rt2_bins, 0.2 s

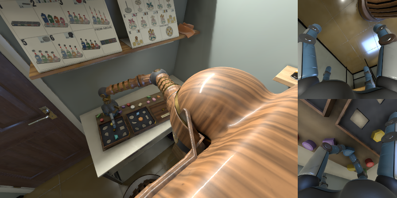R 715 -248 34, 0 0 -100, 48 88 0, 26, tips 0 -23 179, 140 0 163, 0 23 179, -142 0 161. L 89 613 264, 0 0 -100, 0 -100 0, 195, tips 0 110 179, 110 0 179, 0 -110 179, -110 0 179. Base. Head -47 47. Camera 91 -57 854, 46 -50 -73, -73 -68 0

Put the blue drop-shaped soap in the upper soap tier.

0 128 128 134 128 128 128 225 128 128 128 127 128 129 128 128 128 128 128 128 128 128 128 128 128 128 0 128 128 128 128 128 128 128 128 128 128 128 128 128 128 128 128 128
